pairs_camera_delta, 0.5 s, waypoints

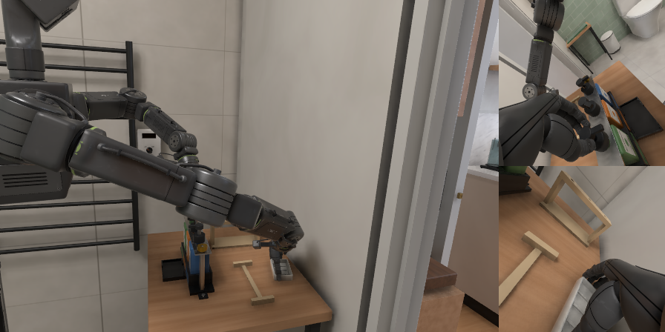R 78 299 944, 2 96 29, -8 -28 96, 81, tips 13 -16 101, 17 90 104, 4 90 105, -10 88 102, -24 87 86. L -173 118 970, -2 97 24, -54 -21 82, 14, tips 13 -26 105, 20 -53 105, 5 -52 105, -9 -36 47, -18 -35 43. Base. Camera 517, 4 -97 -23

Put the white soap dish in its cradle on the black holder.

R: position x=+0 y=+0 z=+0 rotation rx=+0.0 ry=+0.0 rz=+0.1 thumb thumb_x=+0 thumb_y=-3 thumb_z=-2 index index_x=+0 index_y=+0 index_z=+0 middle middle_x=+0 middle_y=-10 middle_z=+0 ring ring_x=+0 ring_y=+0 ring_z=+0 little little_x=+0 little_y=-2 little_z=+1 | L: position x=+2 y=+2 z=+2 rotation rx=-3.8 ry=+61.1 rz=+14.8 grip=-14 thumb thumb_x=+0 thumb_y=-14 thumb_z=-4 index index_x=-1 index_y=+7 index_z=-2 middle middle_x=+0 middle_y=+7 middle_z=-3 ring ring_x=+0 ring_y=+0 ring_z=+0 little little_x=+1 little_y=+1 little_z=+1 | base forward=+0 left=+0 turn_left=+0.0
